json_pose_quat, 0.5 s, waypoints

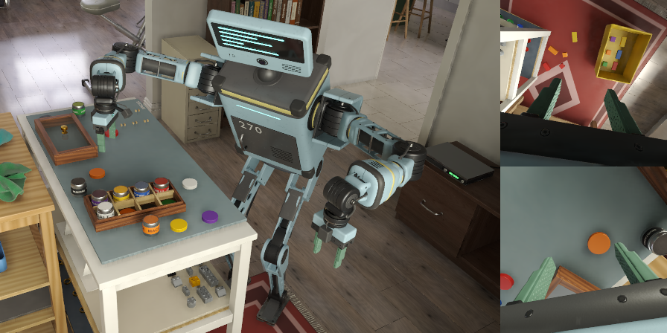R 467 -414 135, -1 -1 -100, 94 35 -1, 85. L 549 435 117, 0 0 -100, 32 95 0, 62. Base. Camera 1647 701 1072, -76 -37 -53, -48 87 9
{"right": {"position": [0.467, -0.414, 0.135], "rotation": [0.002, -0.569, -0.822, 0.006], "gripper": 0.085}, "left": {"position": [0.549, 0.435, 0.117], "rotation": [0.002, -0.161, -0.987, 0.002], "gripper": 0.062}, "base": [0.000, 0.000, 0.000]}

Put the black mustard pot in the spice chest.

{"right": {"position": [0.629, -0.407, 0.081], "rotation": [-0.001, -0.745, -0.667, 0.006]}, "left": {"rotation": [0.002, -0.161, -0.987, 0.003]}}
